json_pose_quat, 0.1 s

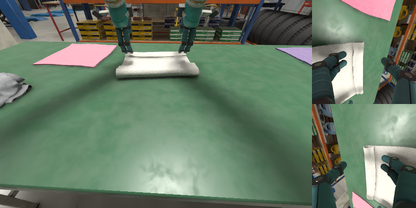R 733 -108 896, 54 5 -84, -84 -2 -54, 82, tips 0 -50 145, 12 49 147, -12 49 147. L 727 110 896, 53 -5 -84, 85 -1 53, 82, tips 0 50 146, 12 -49 146, -12 -49 146. Base. Head 0 43. Camera 191 0 1038, 73 0 -68, 0 -100 0
{"right": {"position": [0.733, -0.108, 0.896], "rotation": [0.213, -0.691, 0.667, -0.182], "gripper": 0.082, "thumb": [0.000, -0.050, 0.145], "index": [0.012, 0.049, 0.147], "middle": [-0.012, 0.049, 0.147]}, "left": {"position": [0.727, 0.110, 0.896], "rotation": [0.213, 0.686, 0.672, 0.180], "gripper": 0.082, "thumb": [0.000, 0.050, 0.146], "index": [0.012, -0.049, 0.146], "middle": [-0.012, -0.049, 0.146]}, "base": [0.000, 0.000, 0.000], "head": [0.000, 0.749]}

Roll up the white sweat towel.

{"right": {"position": [0.706, -0.109, 0.909], "rotation": [0.181, -0.697, 0.676, -0.155], "thumb": [0.000, -0.050, 0.146], "index": [0.012, 0.050, 0.146], "middle": [-0.012, 0.048, 0.147]}, "left": {"position": [0.704, 0.110, 0.908], "rotation": [0.180, 0.695, 0.680, 0.152], "index": [0.012, -0.049, 0.147]}}
